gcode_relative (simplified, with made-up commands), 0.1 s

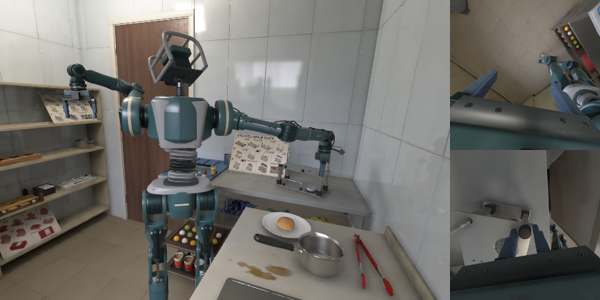R -19 -769 144, 0 0 -100, -87 49 0, 31. L 154 472 425, 0 0 -100, 0 -100 0, 110. Base. Camera -1057 14 519, 95 -21 -22, -21 -98 3

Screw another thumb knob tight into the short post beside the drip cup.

T1 G91 G1 X-0.3 Y0.0 Z-0.1 A0.0 B0.0 C11.7 S30.9
